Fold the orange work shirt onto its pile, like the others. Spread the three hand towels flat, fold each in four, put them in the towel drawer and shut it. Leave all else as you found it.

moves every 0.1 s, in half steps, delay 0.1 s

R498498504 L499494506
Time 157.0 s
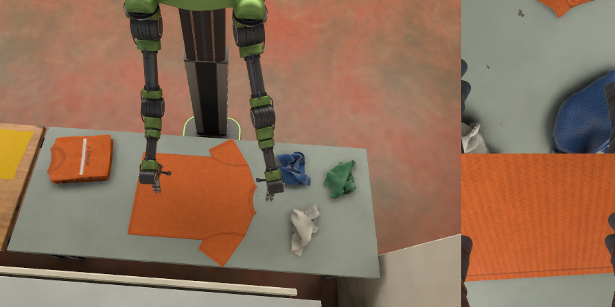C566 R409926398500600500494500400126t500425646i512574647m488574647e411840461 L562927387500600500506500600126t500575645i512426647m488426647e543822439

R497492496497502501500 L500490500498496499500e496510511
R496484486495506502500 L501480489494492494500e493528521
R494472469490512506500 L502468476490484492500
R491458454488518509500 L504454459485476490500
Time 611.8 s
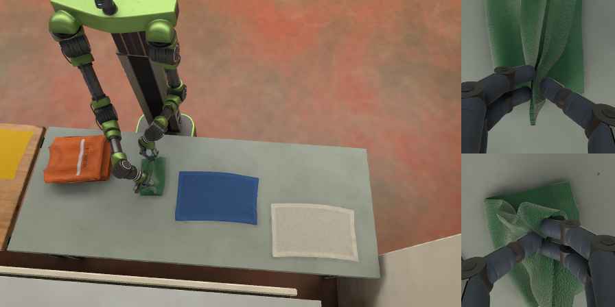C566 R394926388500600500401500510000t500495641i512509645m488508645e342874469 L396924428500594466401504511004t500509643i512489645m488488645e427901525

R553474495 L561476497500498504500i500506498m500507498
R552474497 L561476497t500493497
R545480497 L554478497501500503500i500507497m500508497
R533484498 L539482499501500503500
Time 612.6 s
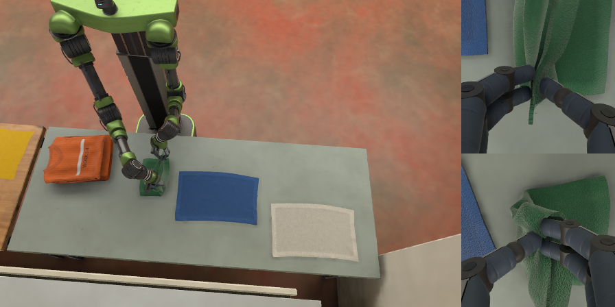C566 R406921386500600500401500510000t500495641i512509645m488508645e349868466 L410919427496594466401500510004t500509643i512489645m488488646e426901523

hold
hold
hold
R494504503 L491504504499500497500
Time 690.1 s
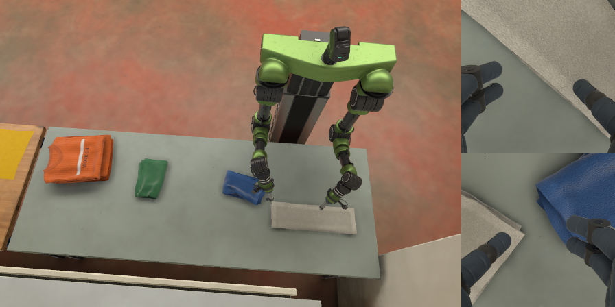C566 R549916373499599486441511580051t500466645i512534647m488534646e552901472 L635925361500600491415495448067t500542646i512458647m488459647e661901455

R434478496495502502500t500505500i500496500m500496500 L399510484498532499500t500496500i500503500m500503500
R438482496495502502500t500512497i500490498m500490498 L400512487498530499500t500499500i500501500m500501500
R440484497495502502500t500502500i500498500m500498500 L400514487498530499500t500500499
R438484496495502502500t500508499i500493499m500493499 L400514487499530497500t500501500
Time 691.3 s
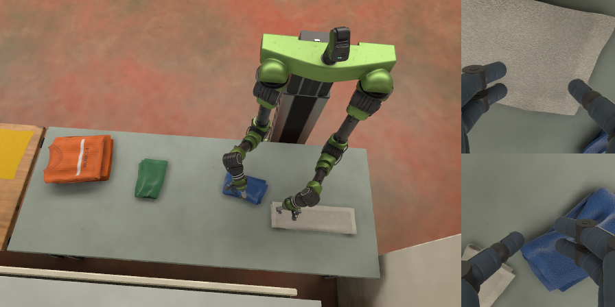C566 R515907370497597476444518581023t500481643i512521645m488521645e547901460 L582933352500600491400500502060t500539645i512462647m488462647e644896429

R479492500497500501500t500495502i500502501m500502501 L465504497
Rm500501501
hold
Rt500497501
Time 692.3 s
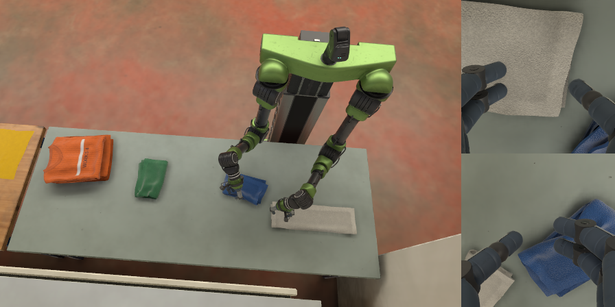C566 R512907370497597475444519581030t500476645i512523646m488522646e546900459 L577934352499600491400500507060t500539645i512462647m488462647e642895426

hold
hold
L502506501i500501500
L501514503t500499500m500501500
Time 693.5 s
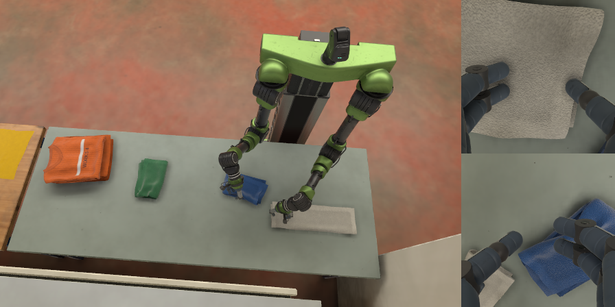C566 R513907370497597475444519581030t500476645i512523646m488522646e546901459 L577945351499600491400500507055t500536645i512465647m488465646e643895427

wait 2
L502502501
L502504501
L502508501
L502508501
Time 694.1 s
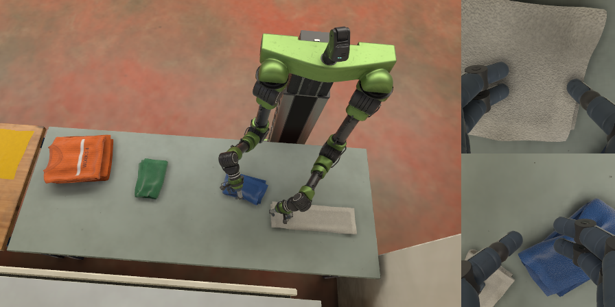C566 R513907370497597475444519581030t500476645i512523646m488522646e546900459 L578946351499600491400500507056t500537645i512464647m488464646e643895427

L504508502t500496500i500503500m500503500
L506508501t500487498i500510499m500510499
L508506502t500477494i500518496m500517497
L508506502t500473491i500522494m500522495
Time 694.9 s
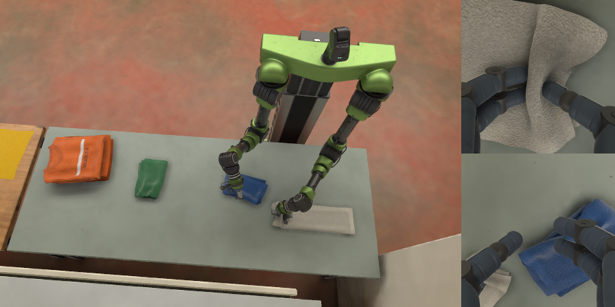C566 R513907370497597475444519581030t500476645i512523646m488522646e546900459 L579947351499600491400500507011t500512639i512484644m488484643e644896428

L509506500i500503500
L509506500t500499501i500502500m500501501
L509506500t500492498i500506499m500505500
L511508501t500489496i500508498m500507499
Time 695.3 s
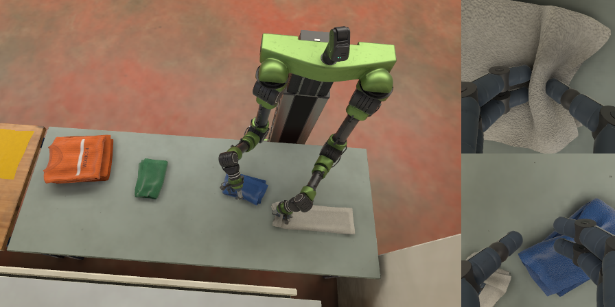C566 R513907370497597475444519581030t500476645i512523646m488522646e546900459 L580947351499600491400499507012t500515643i512486644m488486643e644896428

L511508501t500482492i500513496m500512496
L512508502t500481491i500513495m500513495
L512508502t500480491i500513495
L512508502m500513495
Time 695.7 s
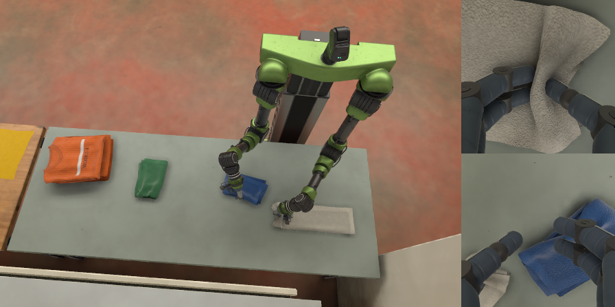C566 R513907370497597475444519581030t500476645i512523646m488522646e546900459 L581947351499600491400499507007t500513642i512490643m488488643e645896428

L512508502
hold
hold
hold
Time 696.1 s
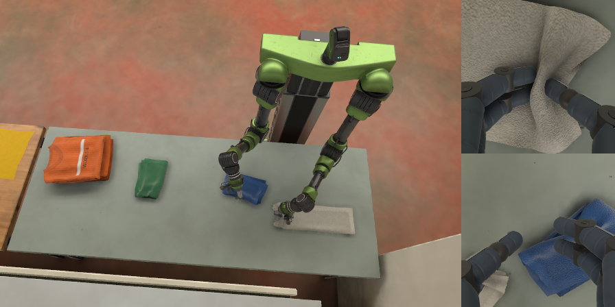C566 R513907370497597475444519581030t500476645i512523646m488522646e546900459 L582947351499600491400499507007t500513642i512490643m488488643e645896428

L509496505499500502500
L511480504
L521460503497500505500i500511496m500514495
L527444501498500508500t500482491i500512496
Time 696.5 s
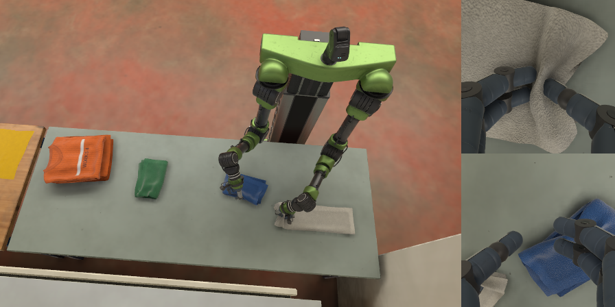C566 R513907369497597475444519581030t500476645i512523646m488522646e546901459 L584944351497599490400498507005t500511642i512490643m488488644e646897430

L536436501498500512500
L543438501496500516500m500515494
L547440501497498519500t500482491
L552444501497498519500
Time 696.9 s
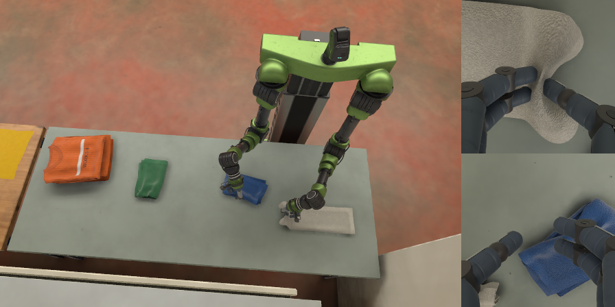C566 R513907370497597475444519581030t500476645i512523646m488522646e546901459 L590933351488599488401489507005t500511642i512491643m488488644e650898433

L555446500498498517500
L557450499498498517500
L562456500497496519500i500512495
L565462497498496520500m500515494
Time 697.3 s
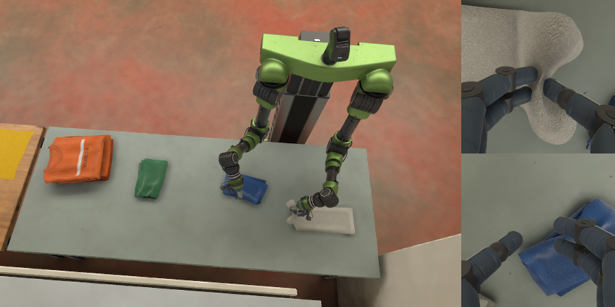C566 R513907370497597475444519581030t500476645i512523646m488522646e546900459 L600924350477596486403478505004t500511642i512491643m488489644e655899436

L569468499498496520500
L572472498498496520500t500481491
L572476498497496521500
L572476498497496521500
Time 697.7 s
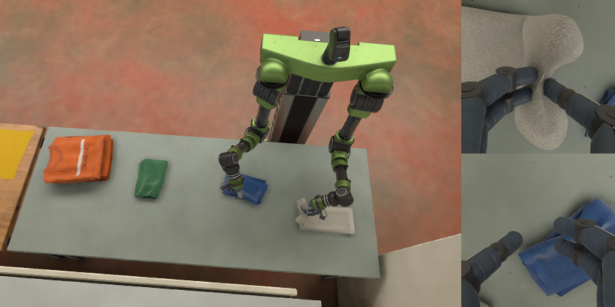C566 R513907370497597475444519581030t500476645i512523646m488522646e546900459 L612919349466593484406466503004t500511643i512491643m488489644e659900439

L574482497497496521500
L574486497497496521500t500481490i500512495m500515494
L576498498497494521500
L574510497497494521500
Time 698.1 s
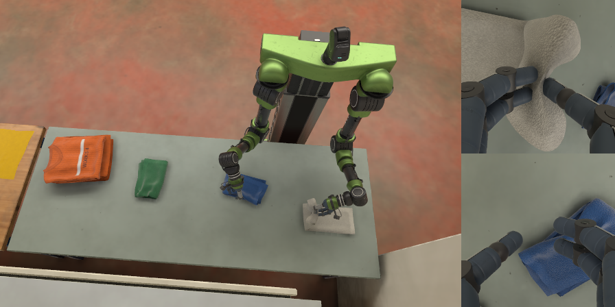C566 R513907370497597475444519581030t500476645i512523646m488522646e546900459 L625916349454587482412453501004t500511643i512492643m488489644e661900441

L573520499497492521500
L572524498497492521500
L572526498497492521500
L569526499497494521500
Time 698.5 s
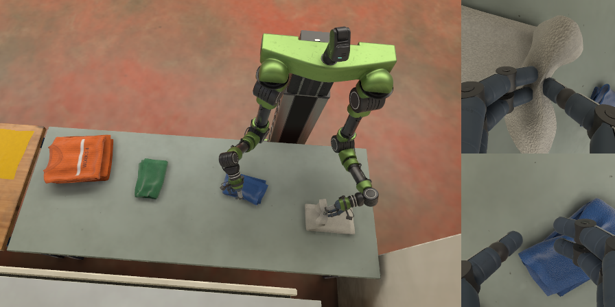C566 R513907370497597475444519581030t500476645i512523646m488522646e546900459 L638920348443579478419442498004t500511643i512492643m488489644e663900443

L558522498498496520500
L544516499499496515500
L525508500i500512495
hold
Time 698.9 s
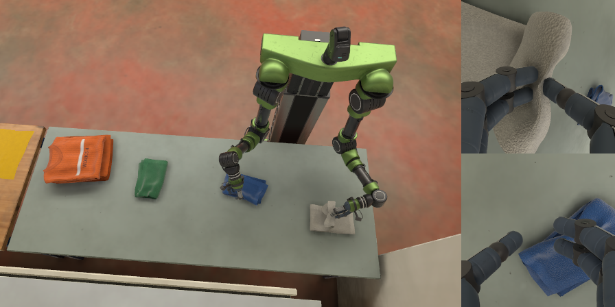C566 R513907369497597475444519581030t500476645i512523646m488522646e546900459 L647923347436573476425433497004t500511643i512492643m488489644e665900442

L504500502
L501500503
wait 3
Lm500515493
L498500504
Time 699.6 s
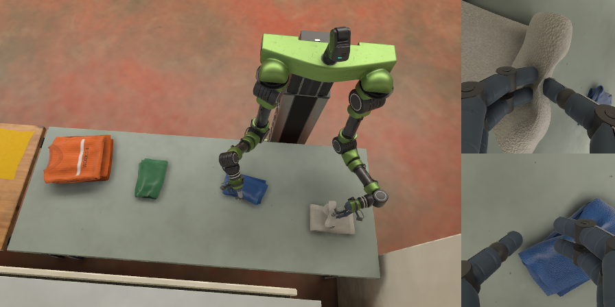C566 R513907370497597475444519581030t500476645i512523646m488522646e546900459 L647923347436573476425434497004t500511643i512492643m488489644e665900442

hold
hold
hold
L509504500498500504500
L518510501499498506500
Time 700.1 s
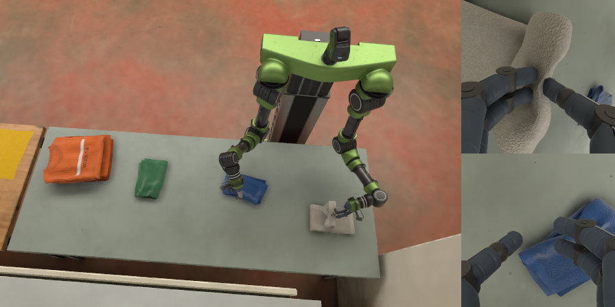C566 R513907370497597475444519581030t500476645i512523646m488522646e546900459 L647924347436573476426433497004t500511643i512492643m488489644e665900442

L532520499500498509500
L541528500499498511500
L548532499498498512500
L550534500497496514500
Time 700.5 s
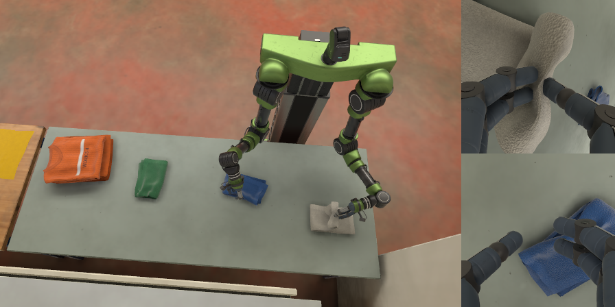C566 R513907370497597475444519581030t500476645i512523646m488522646e546900459 L653928347432568474430429496004t500511643i512492643m488489644e667900440

L548536499499498515500
L546534500501498514500m500515494
L539528499500500512500
L530522500501500507500
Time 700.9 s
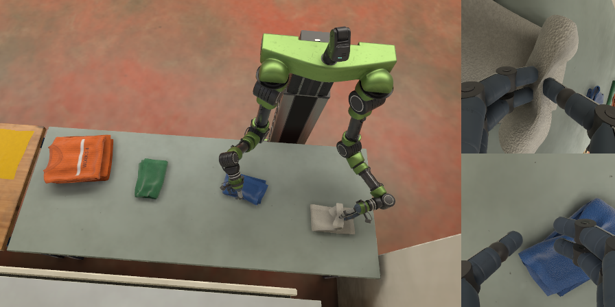C566 R513907370497597475444519581030t500476645i512523646m488522646e546900459 L662934347426562473437423496004t500511643i512492643m488489644e671898436

L518512501500500504500
hold
L502500501
hold
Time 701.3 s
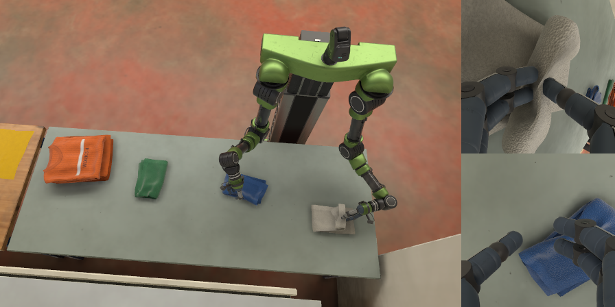C566 R513907370497597475444519581030t500476645i512523646m488522646e546900459 L664936346425560473438421496004t500511643i512492643m488489645e673898434

hold
L502496501
L504492502t500485493i500508497m500511495
L504488500500500496500t500502500i500494502m500496500
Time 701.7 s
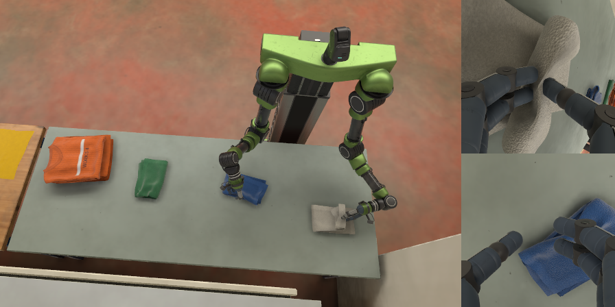C566 R513907370497597475444519581030t500476645i512523646m488522646e546900459 L664936346425560473438421496004t500511643i512492643m488489645e673898434

L504484500500500491500t500507502i500490503m500493502
L506480501499500486500t500518503i500480503m500483502
L508478502497500480500t500512503i500488503m500491502
L511476501497500473500t500515501i500487501m500487501
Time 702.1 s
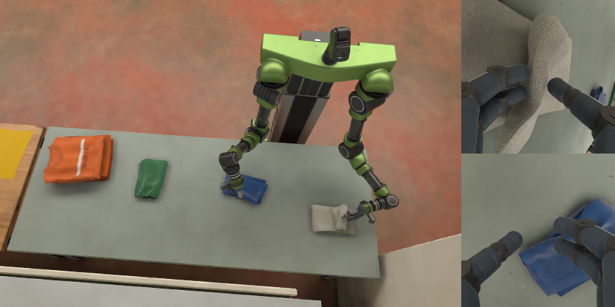C566 R513907370497597475444519581030t500476645i512523646m488522646e546900459 L665933346430566473432427496030t500524646i512477647m488477647e672898435

L513476500495500468500t500504500i500497500m500497500
L515476501496500461500t500509499i500491499m500490499
L515476501495500459500t500515500i500485500m500484500
L513478500496500457500t500522500i500477500m500477500
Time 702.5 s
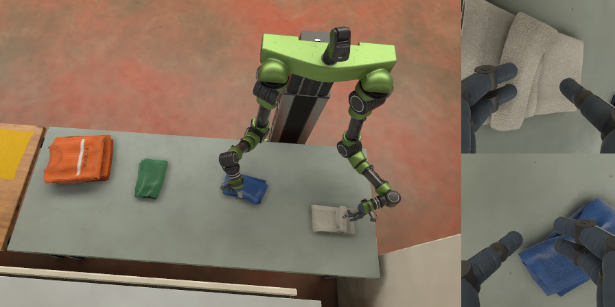C566 R513907370497597475444519581030t500476645i512523646m488522646e546900459 L668929346446579471418443498050t500534645i512468647m488467647e670899437

L511482501496500457500t500520500i500479500m500479500
L504486500497500455500
L499492502498502453500
L492500502500502454500
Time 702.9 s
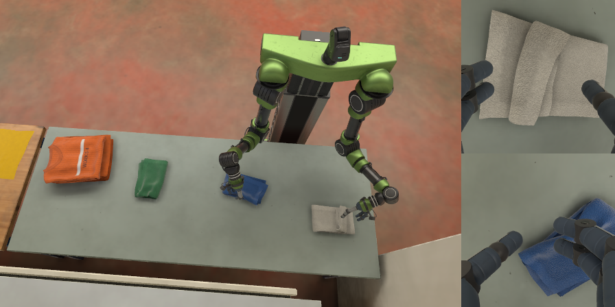C566 R513907370497597475444519581030t500476645i512523646m488522646e546900459 L670927346470591470405468499089t500553646i512448647m488448647e667899439

L487506502501500457500
L489506503500500470500
hold
hold
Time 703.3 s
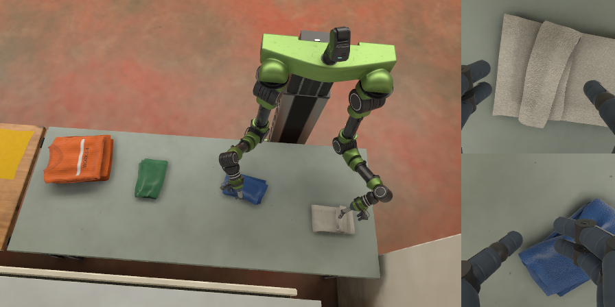C566 R513907370497597475444519581030t500476645i512523646m488522646e546900459 L669928346489595470401488499090t500554645i512447647m488447647e665900441

hold
R516502500501500498500
R533506498502498496500t500501500 L499502502500500500500
R558510493503496495500i500500501 L498502504499500497500
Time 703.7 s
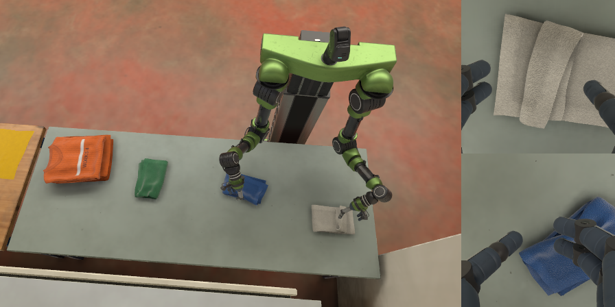C566 R515907369498597475444519580030t500476645i512523646m488522646e547901459 L669928346489595470401488499090t500554645i512447647m488447647e665900441

R577512492502496492500i500501500 L496504503
R587514491503496490500i500499500 L498504504499500497500
R590514490504494489500i500499500 L498504504500500496500
R591514488503494490500m500499500 L497504505
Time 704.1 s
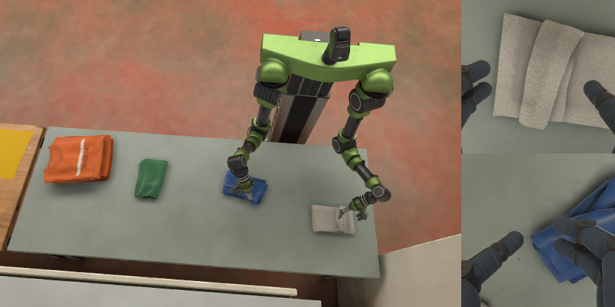C566 R530910367503597478443520579029t500477645i512523646m488522646e549901462 L669929346491595470400490499090t500554645i512447647m488447647e664900442

R591516488503494490500i500499500 L495504504500500496500
R589516487503494490500
R588514489504494489500 L498504504498500495500
R588514489504496489500t500504499i500497500m500498500 L498504504
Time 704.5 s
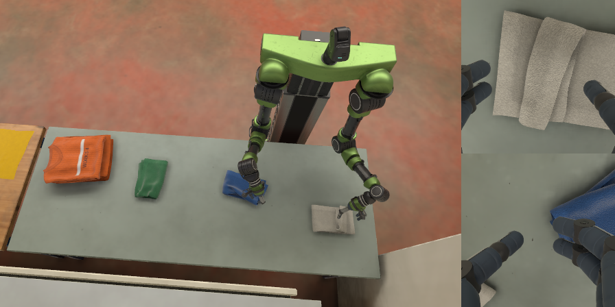C566 R546913365510598480441521578028t500477645i512522646m488522646e550901464 L668930346493595470400493499090t500554645i512447647m488447647e664900443

R590514490503496490500t500501500i500498500m500499500 L495504504
R590516490503494490500t500504499i500497499m500498499 L496502503499500497500
R591516488503494490500t500499500i500501500m500501500 L498502504500500496500
R589516487503494490500i500500501m500500501 L496504503498500495500
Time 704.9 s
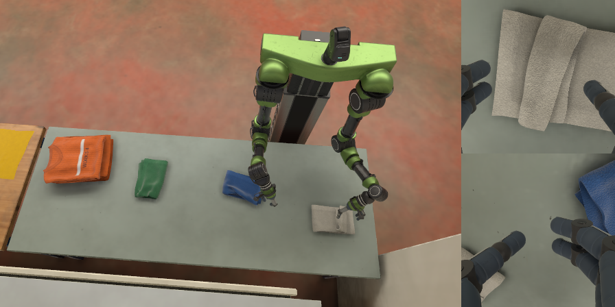C566 R562916362516597483440523576023t500480645i512520646m488520646e550901463 L668931347496595469400495499090t500554645i512447647m488447647e663900444

R588518484503494490500t500499501i500501501m500501501 L494506503499500493500
R587522483504494489500t500503499i500498499m500498499 L492506502499500493500
R587524483506494489500t500501501i500499500m500499500 L491506504498500492500
R585526482505492491500t500502499i500496499m500497499 L492504502498500492500
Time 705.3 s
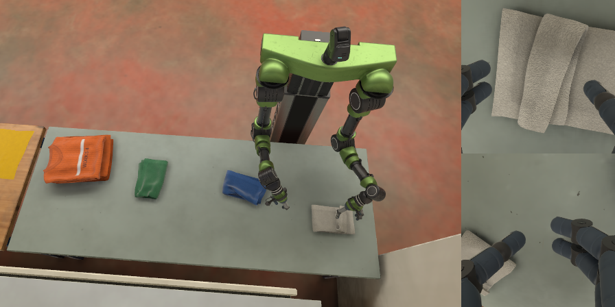C566 R578920359522597487438524575022t500480645i512520646m488520646e551901460 L666932347500595469400499499090t500554645i512447647m488447647e663900445

R585524482503492490500t500500501i500500501m500499501 L492504502499500490500
R585526482503492490500 L490504501500500491500
R587526483503494490500i500501500m500501500 L490506501500500491500
R587526483503494490500m500499500 L490506501498500492500
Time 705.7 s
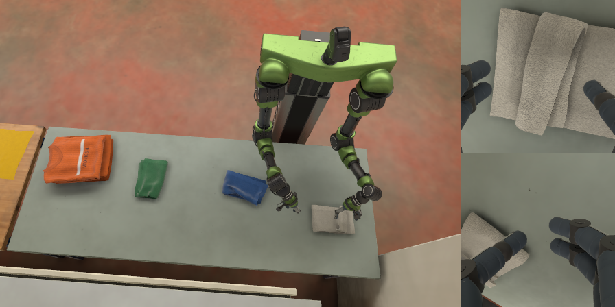C566 R594924356528596491436525573022t500480646i512519647m488519647e552900455 L665933347505595469400505499090t500554645i512447647m488447647e662901447

R585526482503494490500i500499500 L490506501498500492500
R585524482504492489500 L491506504498500492500
R585526482504492489500 L491506504499500490500
R584530484503494490500 L492508502
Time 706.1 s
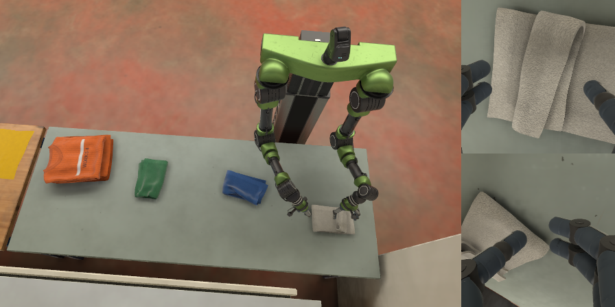C566 R610929352534594495435527571021t500480646i512519647m488518647e555899449 L664935347510594467401511499090t500554645i512447647m488447647e661901448

R581536485502494492500 L493512501499500493500
R575546488 L495520502
R568552489 L496526503
R554550493 L499524502
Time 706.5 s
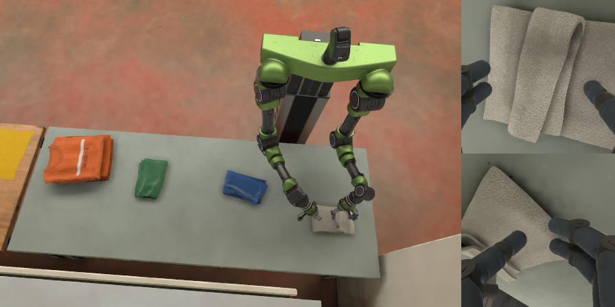C566 R624937349537593497434529569021t500480646i512518647m488518647e559898443 L663938347513594467401514499090t500554645i512447647m488447647e661901449

R540538497 L499520502
R523522499
hold
hold
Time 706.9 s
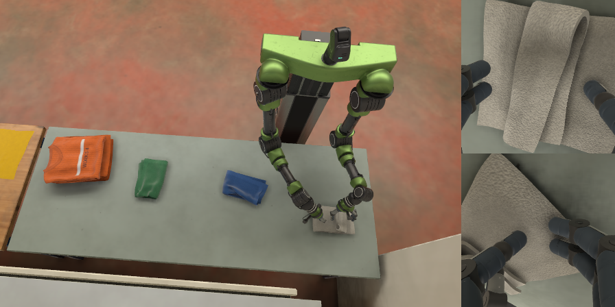C566 R629943348537593497434529569021t500480646i512518647m488518647e561897441 L663941347513594467401514499090t500554645i512447647m488447647e661901450

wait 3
R498500504
R496500503
hold
hold
Ri500500499
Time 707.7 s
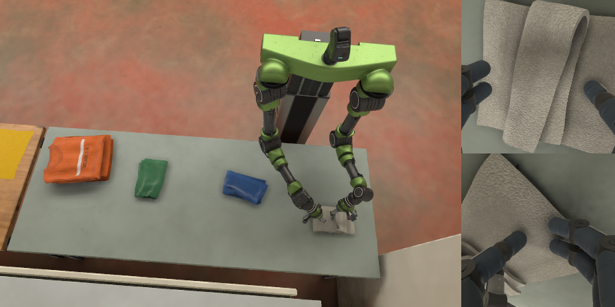C566 R629943349537593497434529569021t500480646i512518646m488518647e561897442 L663941347513594467401514499090t500554645i512447647m488447647e661901450

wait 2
Ri500500501
R499500502i500500501
hold
R501502503
hold
R501502503
Ri500501500m500501500
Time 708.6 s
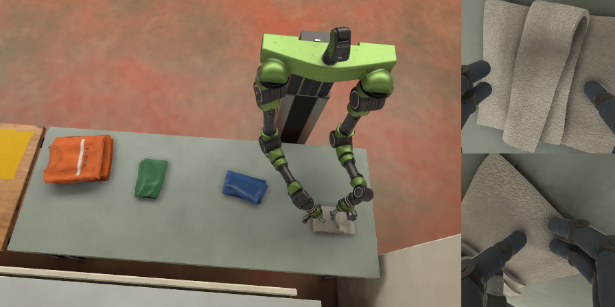C566 R629943349537593497434529569021t500480646i512518647m488518647e561897442 L663941347513594467401514499090t500554645i512447647m488447647e661901450

hold
hold
R500500500
R500502500
hold
hold
L499500502
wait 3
R498500504i500501500 L504498502
R496502503 L506498501
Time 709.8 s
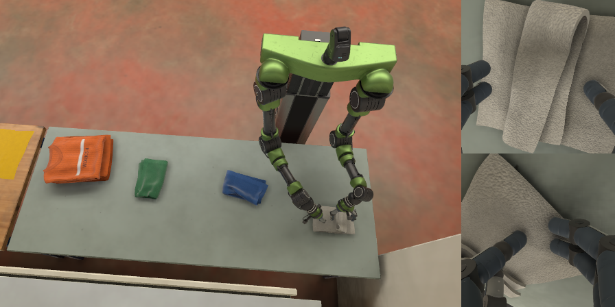C566 R629944348537593497434529569021t500480646i512518647m488518646e561897441 L663941347513594467401514499090t500554645i512447647m488447647e661901450

R494502503 L512498500
R489502503m500501501 L516498500
R485502503 L519498499
R480500503 L519498499
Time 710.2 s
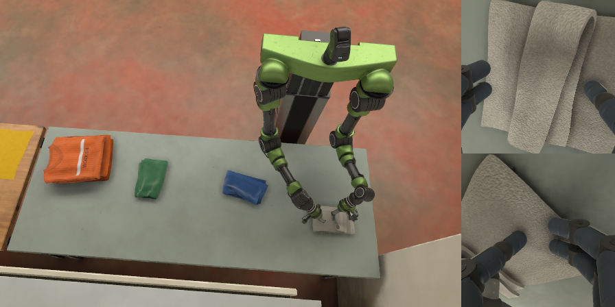C566 R628944349537593497434529569020t500480646i512518646m488517646e561897442 L665941347513594467401514499090t500554645i512447647m488447647e661901449

R477500504m500502501 L519498499
R477500505i500502501m500503501 L518496501
R478500506i500500501 L518496501
R477500504 L518498501
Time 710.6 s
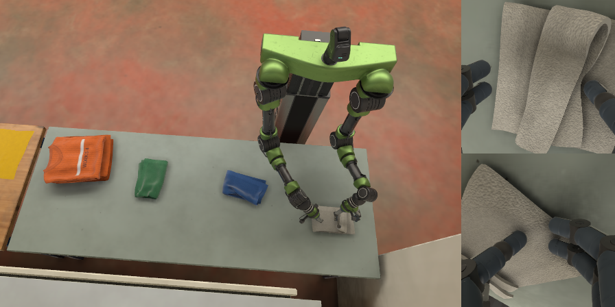C566 R624944349537593497434529569021t500480646i512519647m488517647e559898444 L669941346513594467401513499090t500554645i512447647m488447647e662901448

R477500504i500499500 L519498499
R477500504m500504501 L519498499
R479500505 L519498499
R477498504 L518498501
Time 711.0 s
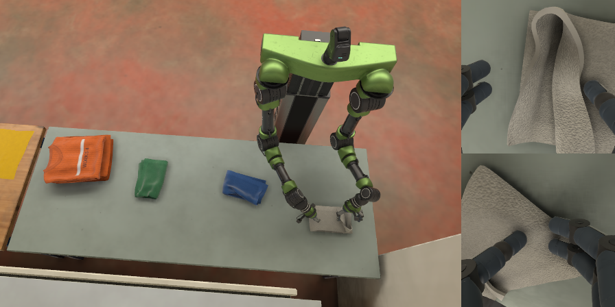C566 R621944350537593496434529569021t500480646i512519647m488517647e558898445 L672941346513594467401514499090t500554645i512447647m488447647e662901447

R477498504m500504501 L518498501
R477500504 L518498501
R479500505 L518498501
R479500505m500504501 L519496499
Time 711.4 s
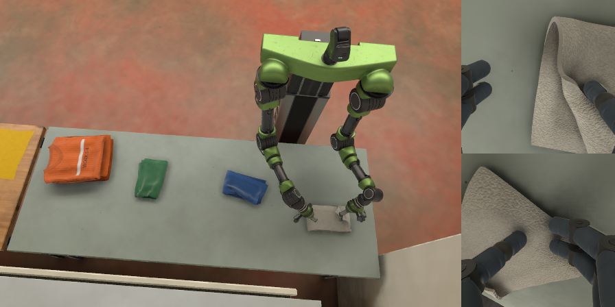C566 R617944350537593497434529569021t500480646i512518647m488518647e557899446 L676941346513594467401514499090t500554645i512447647m488447647e663900446

R477500504 L517496498
R477500504 L517498498
R482500504 L513498500
R486500504 L511498501
